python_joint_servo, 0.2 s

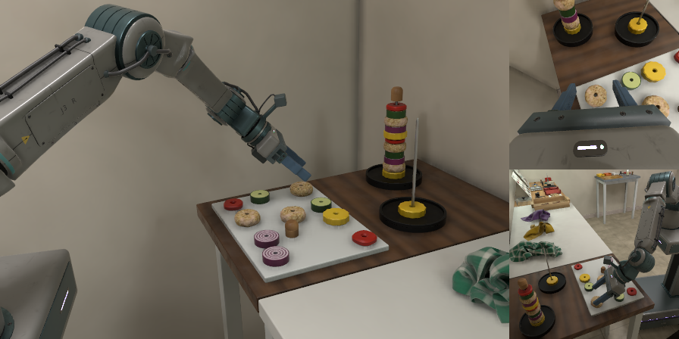R joints -44 61 14 67 -73 49 -77, 623 496 72, 71 -7 -71, -9 -100 1, 69. Torso joints 542. Camera 394 -552 494, 11 93 -36, 99 -14 -6
arm.servo_j([-0.773, 1.060, 0.240, 1.166, -1.278, 0.857, -1.344])
arm.gripper.move(0.069)
torso.move(0.542)

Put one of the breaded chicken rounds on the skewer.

arm.servo_j([-0.774, 1.063, 0.240, 1.162, -1.277, 0.857, -1.346])
